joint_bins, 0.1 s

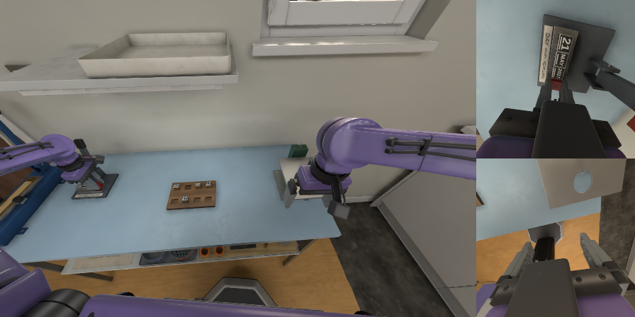R joints 159 47 45 132 -23 -89 83, 339 -167 228, 0 0 -100, 8 -100 0, 94. L joints 137 58 -1 69 -25 -70 95, 465 619 49, 0 0 -100, 99 12 0, 19. Torso joints 696. Base. Camera 127 2 612, 68 4 -73, 6 -100 0

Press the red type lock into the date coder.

128 128 128 128 128 128 128 255 128 128 128 128 128 128 128 0 128 128 128 128
